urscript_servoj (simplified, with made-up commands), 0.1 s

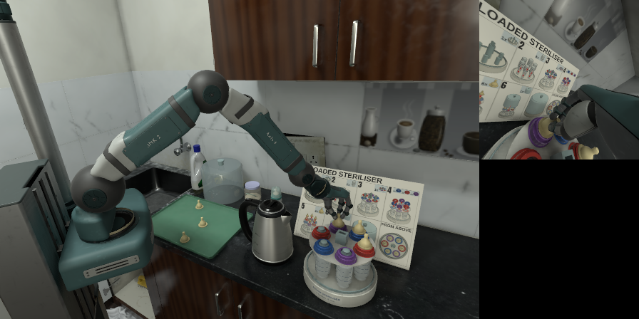R joints 6 49 93 -9 0, 729 -60 213, 16 -2 -99, 98 -11 16, 4, tips 16 38 124, 24 55 126, 6 58 125. Torso joints 805. Base. Camera 164 -662 752, 33 86 -38, 92 -38 -7
servoj([0.1127, 0.8639, 1.6279, -0.1546, 0.0023])
rq_move(245)
set_thumb([0.016, 0.038, 0.124])
set_index([0.024, 0.055, 0.126])
set_middle([0.006, 0.058, 0.125])
set_torso([0.805])
set_base([0.000, 0.000, 0.0000])

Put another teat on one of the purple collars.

rq_move(252)
set_thumb([0.016, 0.039, 0.124])
set_index([0.024, 0.054, 0.125])
set_middle([0.006, 0.057, 0.125])
set_base([0.000, 0.000, -0.0003])
